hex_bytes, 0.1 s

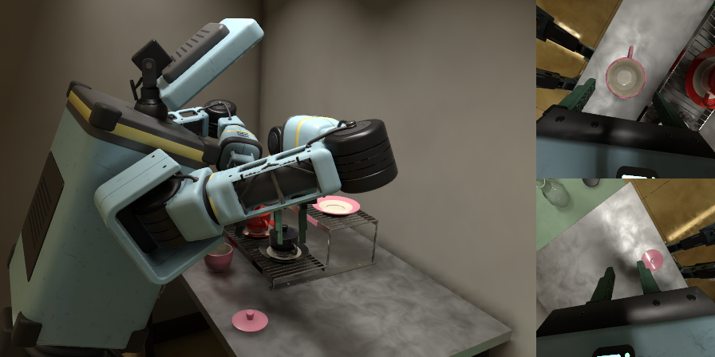R 64 444 913, 6 94 -34, -99 1 -16, 40. L -100 561 1139, -25 94 23, 68 0 73, 100. Base. Camera 666, 1 32 95, 100 -3 0

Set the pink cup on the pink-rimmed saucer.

800800800800800800A3A8087F783D80080080017A800800800
